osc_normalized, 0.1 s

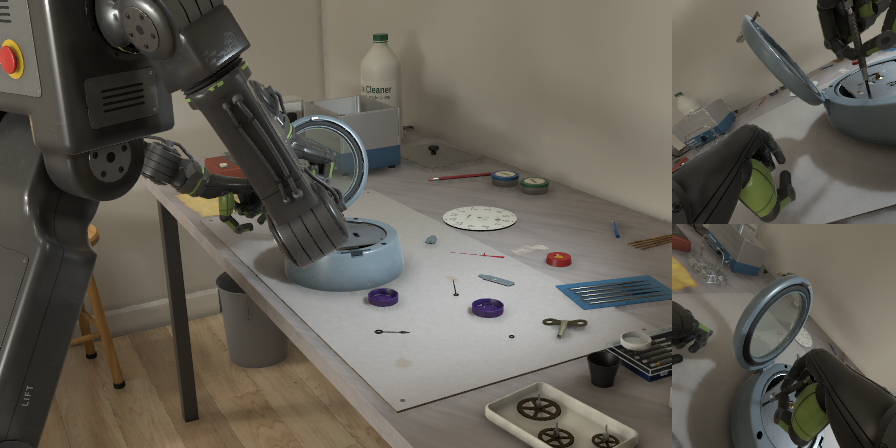R 416 -81 117, 7 -1 -100, 99 -13 7, 0, tips 16 36 106, 19 53 108, 6 45 62, -10 43 56, -22 42 50. L 450 79 26, 22 -29 -93, -91 29 -31, 3, tips 17 -34 107, 18 -60 107, 6 -43 74, -10 -40 66, -21 -39 59. Base. Camera -620 -997 554, 73 60 -33, 62 -78 -4

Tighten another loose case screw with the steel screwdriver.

[0.000, 0.002, 0.000, -0.003, -0.003, -0.047, 0.99, 0.000, 0.000, 0.000, 0.000, 0.000, 0.000, 0.000, 0.000, 0.000, 0.000, 0.000, 0.000, 0.000, 0.000, 0.000, 0.001, 0.004, -0.001, 0.000, 0.000, 0.000, 0.94, 0.000, 0.000, 0.000, 0.000, 0.000, 0.000, 0.000, 0.000, 0.000, 0.000, 0.000, 0.000, 0.000, 0.000, 0.000, 0.000, 0.000, 0.000]
